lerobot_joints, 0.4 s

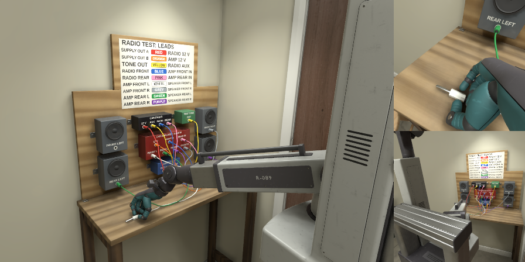R joints -27 75 80 25 -38 7, 595 378 854, -19 43 -88, 96 28 -7, 6, tips 17 30 104, 18 65 105, 7 36 86, -8 32 78, -18 32 70. Torso joints 679. Base. Camera -273 644 1419, 83 -50 -24, -51 -86 2
{"j1.pos": -27.2, "j2.pos": 74.8, "j3.pos": 79.9, "j4.pos": 25.0, "j5.pos": -38.3, "j6.pos": 6.8, "grip.pos": 7, "thumb_x.pos": 17.5, "thumb_y.pos": 29.7, "thumb_z.pos": 104.2, "index_x.pos": 17.9, "index_y.pos": 65.2, "index_z.pos": 105.3, "middle_x.pos": 6.6, "middle_y.pos": 36.2, "middle_z.pos": 86.4, "ring_x.pos": -8.5, "ring_y.pos": 31.5, "ring_z.pos": 78.1, "little_x.pos": -18.3, "little_y.pos": 32.3, "little_z.pos": 70.3, "t1.pos": 678.9, "forward.pos": 0.0, "left.pos": 0.0, "turn_left.pos": 0.0}

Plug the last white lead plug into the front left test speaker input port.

{"j1.pos": -27.2, "j2.pos": 73.9, "j3.pos": 82.9, "j4.pos": 25.4, "j5.pos": -37.4, "j6.pos": 6.2, "grip.pos": 7, "thumb_x.pos": 17.1, "thumb_y.pos": 29.9, "thumb_z.pos": 103.8, "index_x.pos": 18.2, "index_y.pos": 65.6, "index_z.pos": 105.5, "middle_x.pos": 6.6, "middle_y.pos": 36.4, "middle_z.pos": 86.6, "ring_x.pos": -8.4, "ring_y.pos": 31.6, "ring_z.pos": 76.7, "little_x.pos": -17.9, "little_y.pos": 32.8, "little_z.pos": 71.2, "t1.pos": 678.9, "forward.pos": 0.0, "left.pos": 0.0, "turn_left.pos": 0.0}
